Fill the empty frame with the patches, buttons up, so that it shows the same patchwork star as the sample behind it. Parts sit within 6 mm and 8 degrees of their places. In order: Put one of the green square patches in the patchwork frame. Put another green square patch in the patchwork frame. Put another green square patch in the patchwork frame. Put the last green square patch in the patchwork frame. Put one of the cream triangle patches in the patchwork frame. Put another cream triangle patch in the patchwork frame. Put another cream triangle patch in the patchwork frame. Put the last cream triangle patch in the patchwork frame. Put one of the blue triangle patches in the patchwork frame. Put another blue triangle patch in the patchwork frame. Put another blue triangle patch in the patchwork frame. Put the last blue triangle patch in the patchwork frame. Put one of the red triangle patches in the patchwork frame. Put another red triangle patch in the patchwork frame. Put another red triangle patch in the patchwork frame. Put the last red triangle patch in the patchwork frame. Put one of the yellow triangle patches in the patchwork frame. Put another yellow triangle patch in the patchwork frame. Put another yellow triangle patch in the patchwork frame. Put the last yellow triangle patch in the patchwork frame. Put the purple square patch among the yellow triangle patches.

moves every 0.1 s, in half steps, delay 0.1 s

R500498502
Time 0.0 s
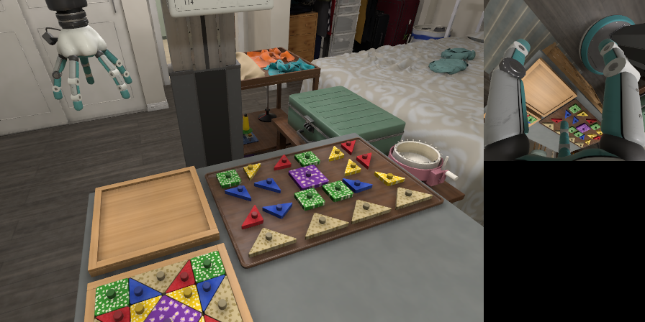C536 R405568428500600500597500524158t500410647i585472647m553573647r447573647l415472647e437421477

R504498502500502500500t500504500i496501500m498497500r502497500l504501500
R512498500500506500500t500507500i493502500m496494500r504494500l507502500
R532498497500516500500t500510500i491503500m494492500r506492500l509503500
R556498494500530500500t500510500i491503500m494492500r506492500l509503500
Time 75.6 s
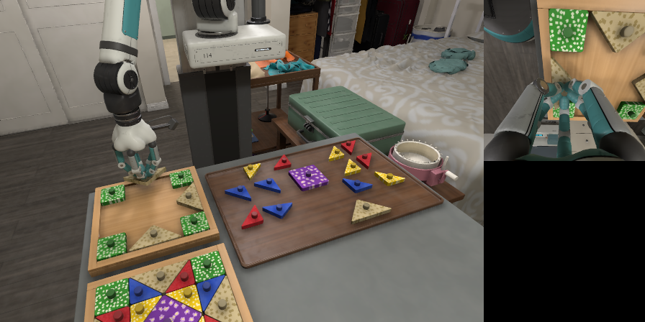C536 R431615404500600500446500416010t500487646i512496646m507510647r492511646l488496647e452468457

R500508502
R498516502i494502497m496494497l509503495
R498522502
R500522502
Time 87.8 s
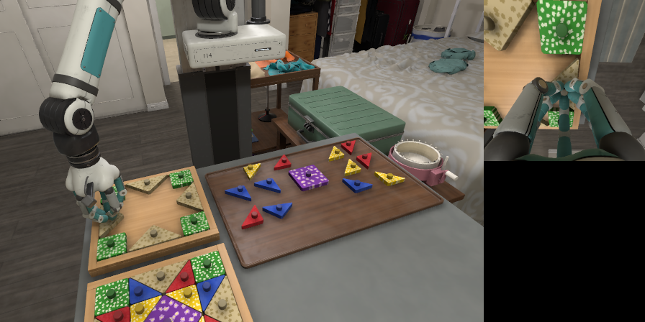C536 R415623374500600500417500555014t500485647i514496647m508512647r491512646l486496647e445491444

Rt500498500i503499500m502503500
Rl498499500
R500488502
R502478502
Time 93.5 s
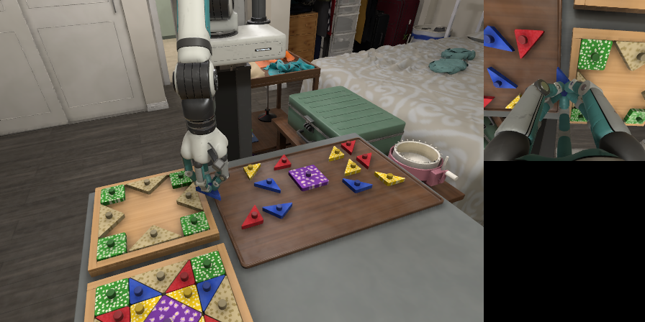C536 R471612382501600500415500553009t500487647i512497647m507510647r492511646l488496647e473473449

R418504439
R430506448
R443508460
R465506475498502502500
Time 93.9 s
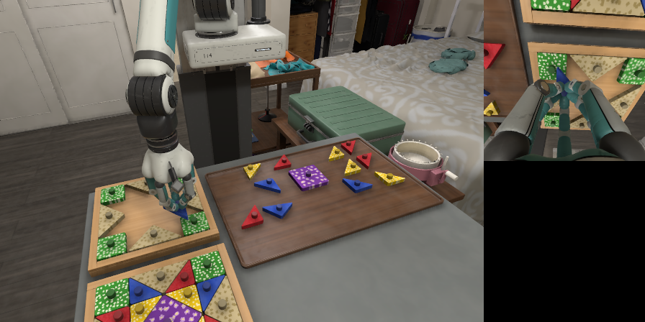C536 R457613371501600500415500553009t500487647i512497647m507510647r492511646l488496647e467479445

R482504487
R494504498
R498504500
R500504502
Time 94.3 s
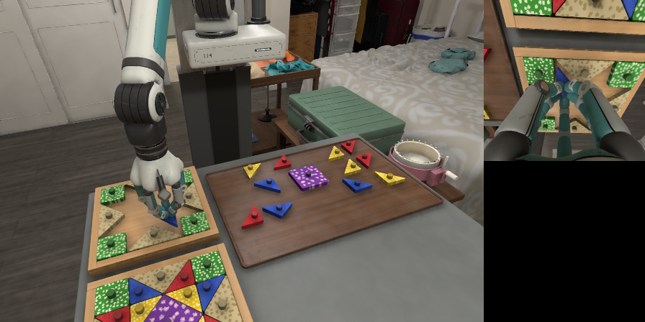C536 R453615368500600500416500554009t500487647i512497647m507510647r492511646l488496647e465483442

hold
hold
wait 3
R502498502
hold
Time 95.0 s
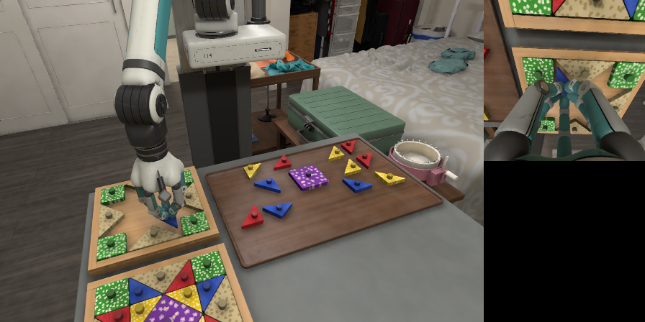C536 R454615368500600500416500554009t500487647i512497647m507510647r492511646l488496647e465483442

hold
Ri491502494m496492496l509502495
hold
hold
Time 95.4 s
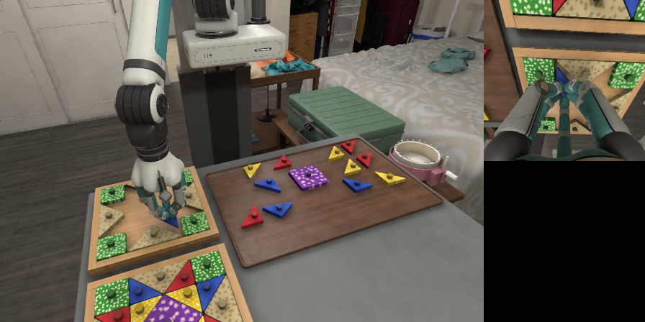C536 R454615368500600500416500554009t500487647i512497646m507510647r492511646l488496647e465483442

R500506502
R500516502
R500522502
R500524502
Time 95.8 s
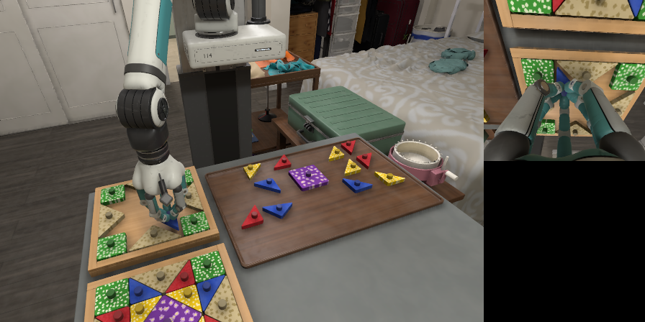C536 R454619368500600500416500554009t500487647i512496646m507510647r492511646l488496647e465485441

R502518498
R506512496t500505497i493502496m497494496r504496497l506502496
R506508496t500502499i498501499m499498499r501498499l502501499
R502504498t500499500i501500500m500501500r499500500l499500500
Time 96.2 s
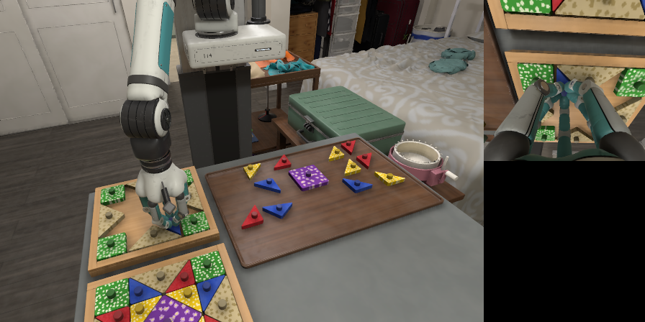C536 R455622367500600500416500554010t500487647i512496647m507510647r492511646l488496647e465488440

Rr499501500
Rt500499500i501500500m501501500
Rt500499500r500501500l499500500
Rt500497500i503499500m502502500r498502500l497499500
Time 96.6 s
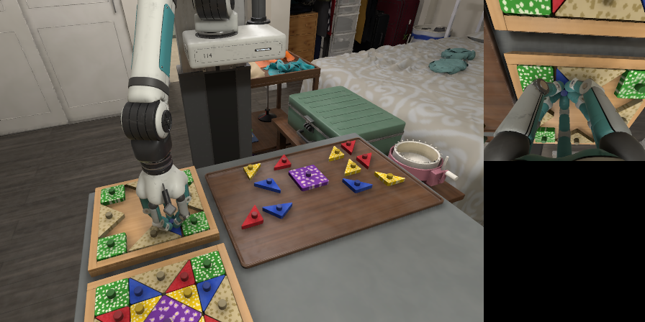C536 R455623367500600500416500554013t500485647i514496647m508512648r491512647l486495648e465488440

Rt500496499i504498499m503504499r497503499l495498499
Ri503498500r498503500l497499499
Rm502502499r499501500
hold
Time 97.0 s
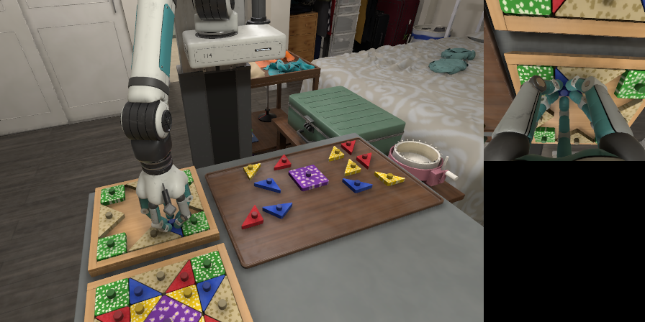C536 R455623367500600500416500554021t500482646i517494647m511515646r489515646l483494647e465488440

R500490502
R500478502
R502466504
R508460508t500498500i502499500m501502500r499502500l498499500
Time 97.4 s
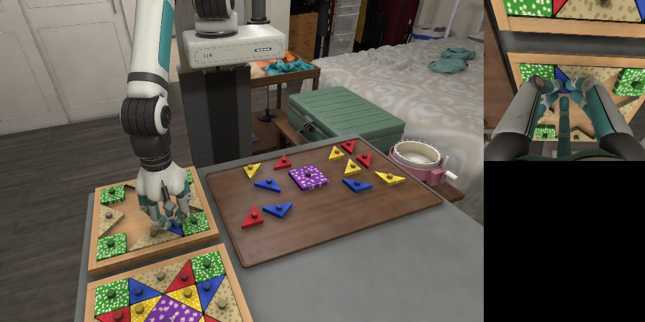C536 R455619367500600499416500554021t500482646i517494647m511515646r489515646l483494647e465485441

R525464519t500497500i503499500l497499500
R547472532
R570484546r499501500
R588494559
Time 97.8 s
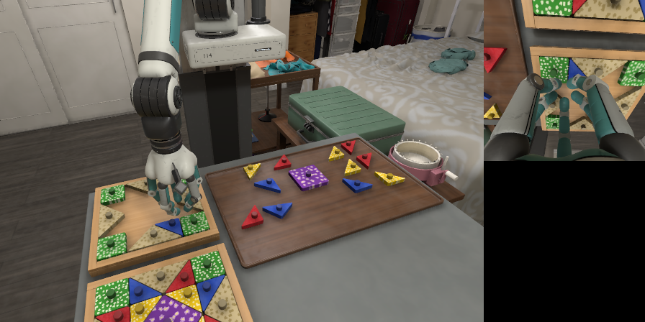C536 R462613372500600499416500554025t500479646i520493647m512516646r488516646l480493647e468480444

R598498565502498500500
R600498568
R600500570
R600500570
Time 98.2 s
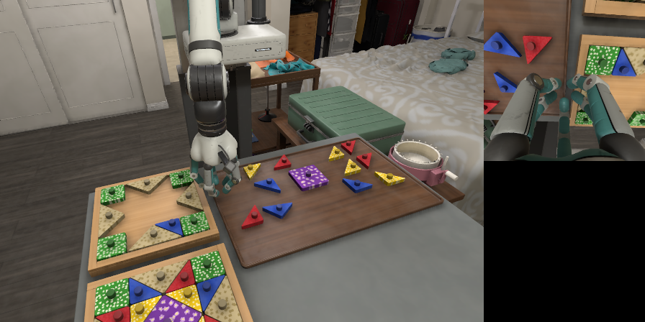C536 R484613386499600500415499553026t500479646i520493647m512516646r488517646l480493647e479472450

R598498567
R594498563
R582500557
R566500546
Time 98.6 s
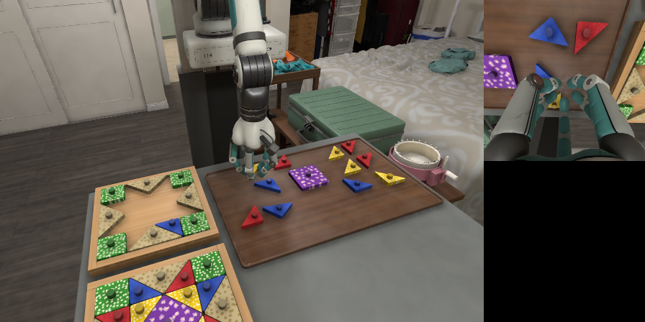C536 R505613401499600500415499553026t500479646i520493647m512516646r488517646l480493647e490467456

R539500529
R518500515
hold
R500498502
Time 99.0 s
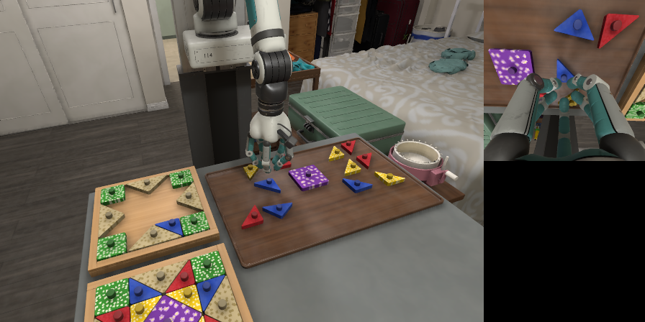C536 R513613406499600500415499553026t500479646i520493647m512516646r488517646l480493647e495465459

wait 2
R498498500
hold
R496498500
R496498500
hold
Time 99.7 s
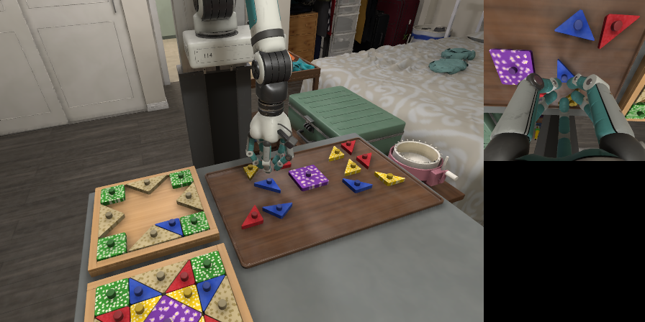C536 R513613406500600500415500553026t500479646i520493647m512516646r488517646l480493647e495465459

hold
R498514500
R498528500
R498538502
R498542502
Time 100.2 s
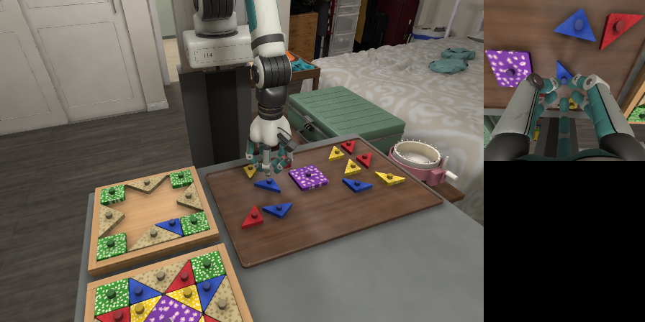C536 R513616406500600500415500553026t500479646i520493647m512516646r488517646l480493647e496467457

R498538502
R498528502t500501500i498501500m499499500r501499500l502501500
R498514502t500504500i495502500m498497500r503497500l505502500
R498506502
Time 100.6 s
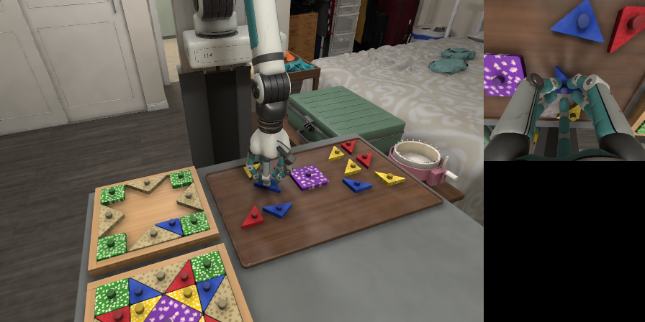C536 R513625406500600500415499553025t500479646i519494647m512516646r488516646l481494647e498473452

Rt500504500i495502500m497496500r503496500l505502500
Rt500504500i494502500m497496500r503496500l505502500
R498498500t500504500i494502500m497496500r503496500l505502500
Rt500504500i494502499m497496500r503496500l506502499
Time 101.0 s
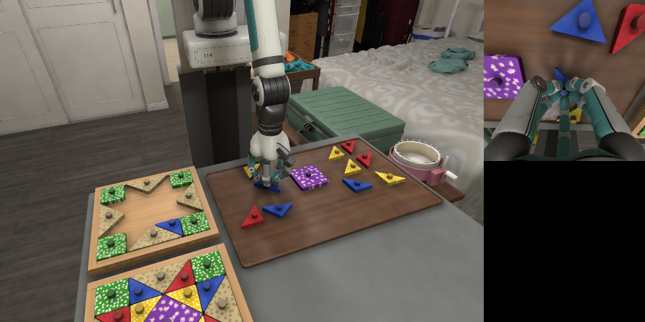C536 R513626406500600500415500553014t500484646i514496647m509512647r492512647l486496647e498473452

Rt500505500i499500499r500499500l501500499
Rt500501499i495501497m498497498r502497498l505501497
R498498502t500504497i490503495m496494495r505493495l509503495
R498486502t500505496i489504494m495493494r506492494l511503494
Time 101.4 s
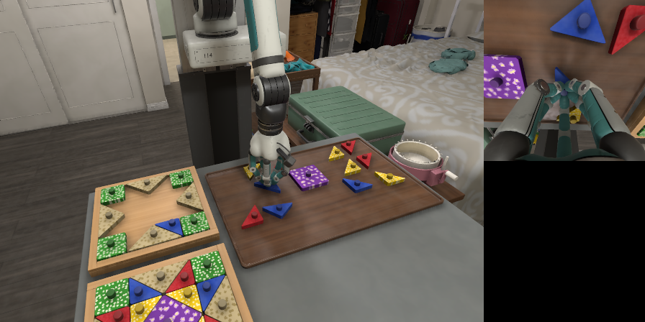C536 R513626406500600500415500553011t500486647i512496647m508511647r492511647l487496647e498473452

R498468502498498500500t500505497m496494496r505493496l510503495
R496452502498494500500i491503495
R490444500500488498500
R470450497502472500500
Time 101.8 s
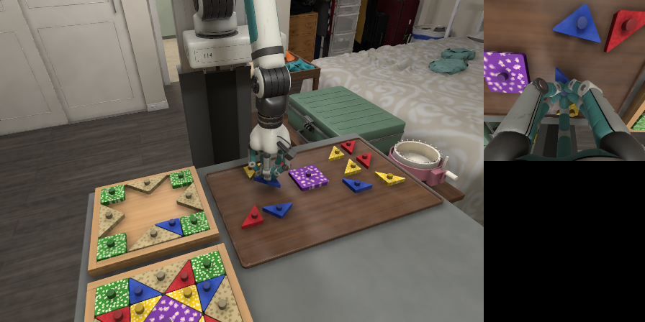C536 R513618406500600499413500550010t500487646i512496647m507510646r492511647l488496647e495467457

R450462494500454500500
R426480491500442500500
R406494489500436500500
R396498488500434500500
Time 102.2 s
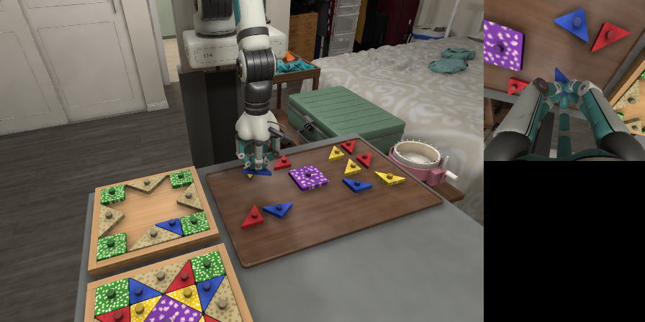C536 R500612404500600500401500516010t500487646i512496647m507510646r493510647l488496647e487464459

R394498488500434500500
R394498488500434500500
R394500488500434502500
R394502488500434502500
